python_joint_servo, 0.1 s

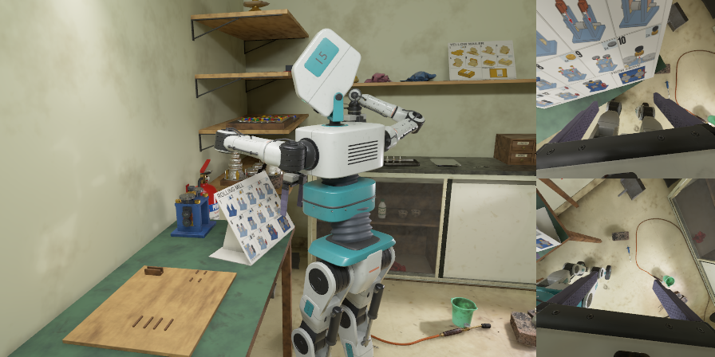R joints 169 82 -136 118 -66 114 -143, 301 -398 340, 0 0 -100, 0 -100 0, 128. L joints 97 17 -100 137 -97 85 137, 257 56 135, 13 4 -99, 29 -96 0, 127. Torso joints 390. Base. Camera -907 1095 659, 76 -60 -24, -62 -78 -2
right.servo_j([2.952, 1.431, -2.377, 2.056, -1.148, 1.997, -2.497])
right.gripper.move(0.128)
left.servo_j([1.689, 0.297, -1.752, 2.387, -1.693, 1.486, 2.394])
left.gripper.move(0.127)
torso.move(0.390)
base.move(0.000, 0.000, 0.000)

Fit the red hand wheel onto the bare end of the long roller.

right.servo_j([2.954, 1.435, -2.376, 2.058, -1.150, 1.998, -2.497])
left.servo_j([1.689, 0.295, -1.751, 2.385, -1.691, 1.487, 2.394])
base.move(0.000, 0.000, 0.088)
